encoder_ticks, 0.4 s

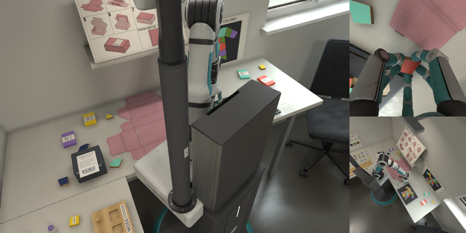R joints 58 17 130 1 34 -19, 271 -333 846, 1 1 -100, 77 -64 0, 32, tips 0 -23 146, 24 -8 146, 15 19 146, -15 20 146, -21 -7 146. Torso joints 619. Base. Camera -348 437 1688, 56 -48 -68, -69 -72 -6
2709,2236,3524,2062,2435,1830,32,0,-23,146,24,-8,146,15,19,146,-15,20,146,-21,-7,146,619,0,0,2048

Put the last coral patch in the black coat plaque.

2849,2332,3372,2048,2486,1732,17,0,-20,145,20,-5,144,12,15,144,-12,16,145,-18,-5,145,619,0,0,2048
